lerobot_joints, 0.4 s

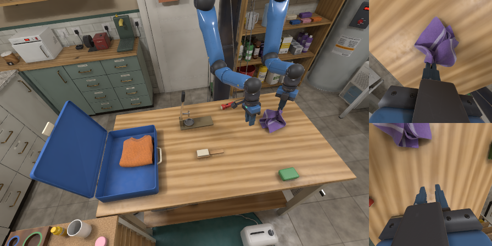R joints -14 27 84 3 -101 -84, 603 -71 114, 14 9 -99, 98 15 16, 25. L joints -8 13 102 2 -107 -37, 526 148 98, 14 -5 -99, -71 -70 -6, 2. Torso joints 761. Base. Camera 1171 -445 837, -66 2 -75, 13 99 -8
{"right_j1.pos": -14.2, "right_j2.pos": 26.7, "right_j3.pos": 83.8, "right_j4.pos": 3.2, "right_j5.pos": -101.2, "right_j6.pos": -83.7, "right_grip.pos": 26, "left_j1.pos": -7.8, "left_j2.pos": 12.7, "left_j3.pos": 102.3, "left_j4.pos": 1.6, "left_j5.pos": -106.8, "left_j6.pos": -37.1, "left_grip.pos": 2, "t1.pos": 760.7, "forward.pos": 0.0, "left.pos": 0.0, "turn_left.pos": 0.0}

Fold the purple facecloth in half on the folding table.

{"right_j1.pos": -16.6, "right_j2.pos": 28.8, "right_j3.pos": 79.4, "right_j4.pos": 2.7, "right_j5.pos": -99.1, "right_j6.pos": -83.0, "right_grip.pos": 26, "left_j1.pos": -5.3, "left_j2.pos": 11.0, "left_j3.pos": 103.0, "left_j4.pos": 2.9, "left_j5.pos": -105.6, "left_j6.pos": -55.4, "left_grip.pos": 1, "t1.pos": 760.7, "forward.pos": 0.0, "left.pos": -0.1, "turn_left.pos": 0.0}
